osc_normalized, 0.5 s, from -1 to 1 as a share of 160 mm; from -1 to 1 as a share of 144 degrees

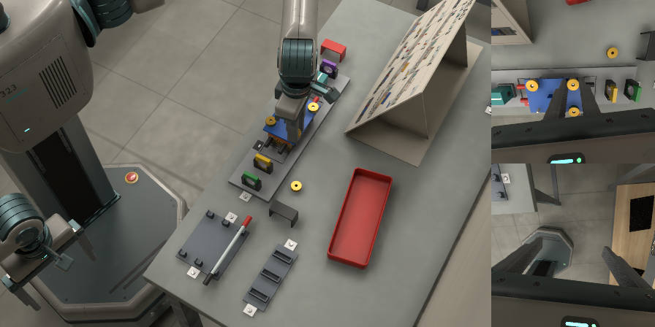R 436 -221 1024, 0 0 -100, 0 -100 0, 128. L 513 377 952, 0 0 -100, 32 -95 0, 24. Base. Camera 1054 -260 2198, -39 34 -86, 72 69 -5

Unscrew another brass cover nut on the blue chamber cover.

[0.000, 0.000, 0.000, 0.000, 0.000, 0.000, -1.00, -0.002, 0.002, 0.000, 0.000, 0.000, 0.425, 0.80, 0.000, 0.000, 0.000]
